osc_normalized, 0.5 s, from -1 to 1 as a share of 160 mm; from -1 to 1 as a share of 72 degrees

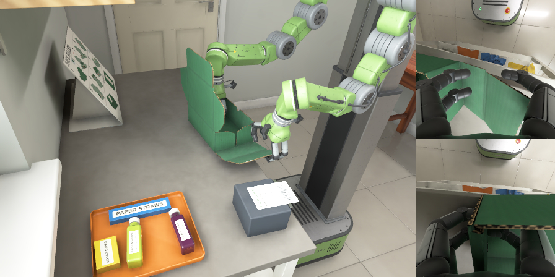R 504 -100 862, 0 0 -100, -12 99 0, 5, tips 19 -12 129, 18 9 127, -18 9 127, -18 -12 128. L 438 208 909, 4 -33 -94, -13 93 -33, 49, tips 18 32 131, 18 -32 131, -18 -32 131, -18 33 131. Base. Camera 874 871 1506, -27 -76 -59, -95 32 3

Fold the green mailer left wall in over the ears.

[0.000, 0.000, 0.000, 0.000, 0.000, 0.000, 1.00, 0.000, 0.000, 0.000, 0.000, 0.000, 0.000, 0.006, 0.007, 0.008, 0.000, 0.000, 0.000, 0.156, -0.366, 0.275, 0.058, 0.005, 0.000, 0.22, 0.000, 0.000, 0.000, 0.000, 0.000, 0.000, 0.000, 0.000, 0.000, 0.000, -0.018, -0.008, 0.000, 0.000, 0.000]
